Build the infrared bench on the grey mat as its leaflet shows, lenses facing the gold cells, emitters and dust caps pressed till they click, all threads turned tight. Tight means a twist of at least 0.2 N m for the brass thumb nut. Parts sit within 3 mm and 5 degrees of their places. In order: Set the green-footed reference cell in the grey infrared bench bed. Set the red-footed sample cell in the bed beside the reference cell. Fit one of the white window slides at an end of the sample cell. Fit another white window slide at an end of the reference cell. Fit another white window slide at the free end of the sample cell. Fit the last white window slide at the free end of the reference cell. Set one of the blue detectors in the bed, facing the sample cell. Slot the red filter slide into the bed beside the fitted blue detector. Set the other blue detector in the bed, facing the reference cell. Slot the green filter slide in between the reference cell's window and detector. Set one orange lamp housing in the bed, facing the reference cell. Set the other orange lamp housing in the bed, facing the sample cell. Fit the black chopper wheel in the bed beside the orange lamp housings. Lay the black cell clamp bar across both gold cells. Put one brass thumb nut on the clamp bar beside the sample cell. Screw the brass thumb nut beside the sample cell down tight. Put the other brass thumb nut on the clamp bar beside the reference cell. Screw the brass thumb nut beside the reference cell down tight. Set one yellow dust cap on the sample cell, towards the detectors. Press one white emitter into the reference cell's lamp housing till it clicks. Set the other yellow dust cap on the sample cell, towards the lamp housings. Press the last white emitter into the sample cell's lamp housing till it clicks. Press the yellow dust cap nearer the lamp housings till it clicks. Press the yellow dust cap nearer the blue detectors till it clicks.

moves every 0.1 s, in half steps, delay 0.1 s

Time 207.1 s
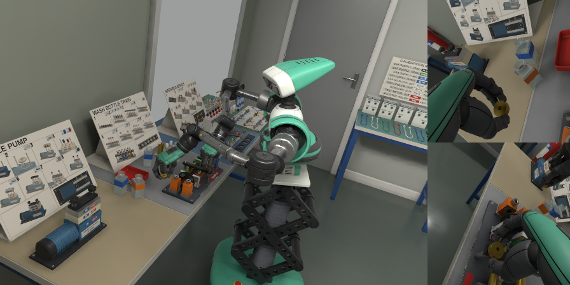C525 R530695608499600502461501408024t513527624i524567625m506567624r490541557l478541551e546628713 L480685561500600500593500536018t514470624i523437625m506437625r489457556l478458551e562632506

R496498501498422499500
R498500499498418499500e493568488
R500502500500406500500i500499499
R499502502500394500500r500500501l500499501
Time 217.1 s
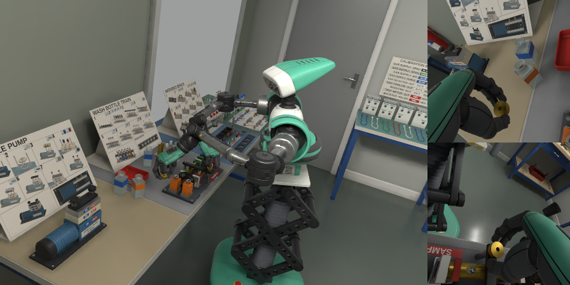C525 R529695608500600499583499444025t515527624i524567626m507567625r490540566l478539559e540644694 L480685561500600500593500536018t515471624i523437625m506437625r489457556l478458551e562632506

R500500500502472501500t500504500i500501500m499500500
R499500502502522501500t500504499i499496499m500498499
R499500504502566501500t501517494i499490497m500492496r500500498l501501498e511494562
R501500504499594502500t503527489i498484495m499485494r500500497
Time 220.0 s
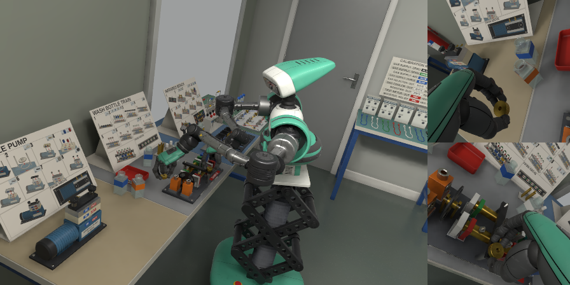C525 R530695607500600500407500538024t515528624i524568626m505567624r490541557l478542551e538640681 L480685561500600500593500536018t515471624i523437625m506437625r489457556l478458551e562632506

R499500502500402500500
R501498504500390500500m501499500
R501498504500388500500
R499498504500386500500
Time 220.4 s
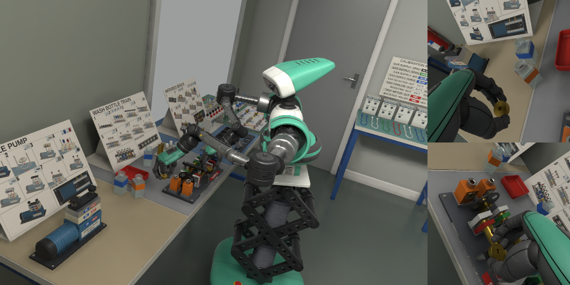C525 R530695607500600501407500464025t515528624i524568626m506566624r490541557l478542551e541632700 L480685561500600500593500536018t515471624i523437625m506437625r490457556l478458551e562633506

R499498504500388500500
R499500504498398499500e525480556
R498500501499412498500
R496498501499418498500
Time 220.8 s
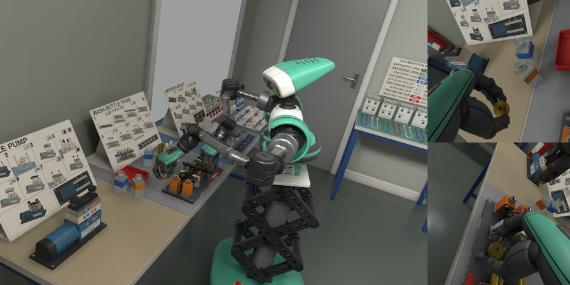C525 R530695608500600501456501410024t515528624i524568626m506566624r490541557l478542551e545628713 L480685561500600500593500536018t515471624i523437625m506437625r490457556l478458551e562633506

R496500501498422499500
R496500499498422499500e497540497
R498500499500418500500e493578483
R500500500500404500500
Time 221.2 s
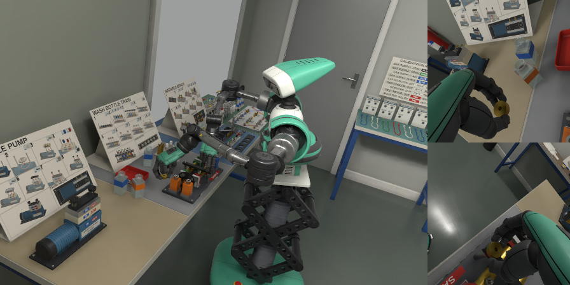C525 R529695608500600501512501401024t515528624i524568626m506566624r490541557l478542551e545636712 L480685561500600500593500536018t515471624i523437625m506437625r489457556l478458551e562632506

R500502500500392500500t500499500r500500502l500499501
R501500498500386500500m500501501r500500503l500500502
R501500498501392498500t500502501i499499500m500502501r500500509l501498508
R502500501501414498500t500504501
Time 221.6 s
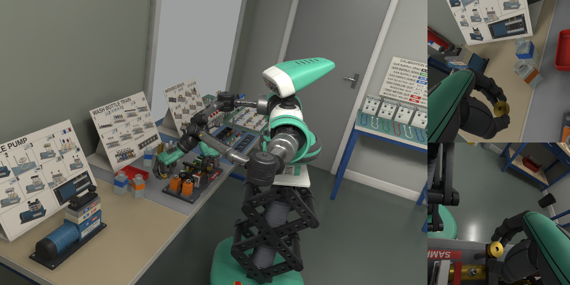C525 R529695608500600500579500438025t515528624i524568626m506567625r490540561l478541554e540645696 L480685561500600500593500536018t515471624i523437625m506437625r489457556l478458551e562633506

R502500501500448500500t500504500
R499500502501498502500t501506498i500495499m500495499r500500501e499492498
R499500502501544502500t502516495i499490498m500490497r500500498l500500498e504492541
R501500502499580502500t503526490i498485496m499486495r500500497
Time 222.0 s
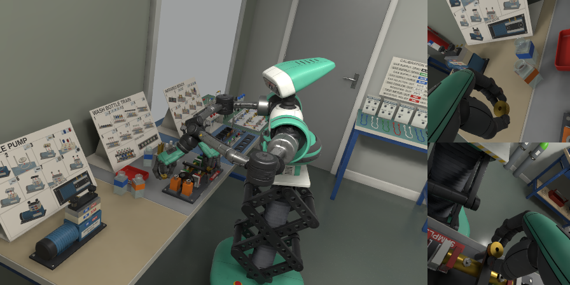C525 R529695608500600500583500445019t515531624i524566625m506565625r490540565l479539559e540644694 L480685561500600500593500536018t515471624i523437625m506437625r490457556l478458551e562633506

R501498502500602500500t504529487i498484494m499486494r500500497l500500497e521488590
R501498502500610500500t504528488i498484495r500500497
R501498502498608501500t504526489i498485495m500488495r500500497l501501498
R502496501498598501500t504525490r500500497l501501498e519452554
